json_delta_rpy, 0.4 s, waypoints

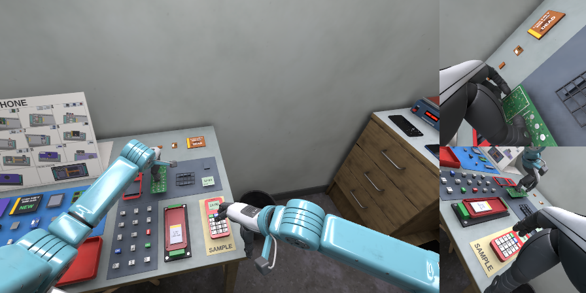R 348 51 908, -11 14 -98, 57 82 6, 96, tips 15 -12 123, 21 106 124, 4 106 125. L 525 365 846, -1 0 -100, -89 -45 0, 26, tips 16 -19 107, 16 -75 107, 6 -44 66. Base. Camera 119 22 1455, 68 19 -71, 27 -96 0

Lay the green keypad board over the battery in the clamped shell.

{"right": {"position": {"x": -0.2, "y": -0.1, "z": 0.0}}, "left": {"position": {"x": -50.7, "y": -43.3, "z": 30.9}, "rotation": {"roll": 0.3, "pitch": 0.0, "yaw": 0.0}, "grip": 0.11, "thumb": {"thumb_x": 0.2, "thumb_y": -5.4, "thumb_z": -1.4}, "index": {"index_x": 0.1, "index_y": 5.3, "index_z": -1.4}, "middle": {"middle_x": 0.0, "middle_y": 0.0, "middle_z": -2.4}}, "base": {"forward": 0.1, "left": 0.0, "turn_left": 0.0}}
